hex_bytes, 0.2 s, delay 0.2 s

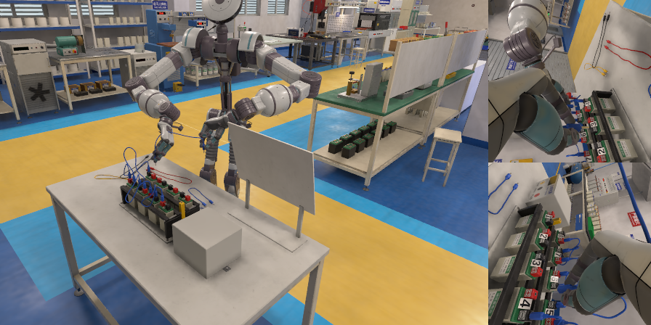R -393 689 1432, -51 76 -41, 50 -12 -86, 0, tips 20 46 153, 24 73 155, 9 55 79. L -164 623 1448, -44 72 -54, 82 8 -56, 0, tips 22 -44 153, 25 -71 155, 9 -56 78. Base. Camera 920, 1 44 90, 100 -3 0

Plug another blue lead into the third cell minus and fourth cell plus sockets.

80980385F80380080AFFF8008008008008008008008008008127EA8E37DF7F87E8FFF800800800800800800800800800800800800
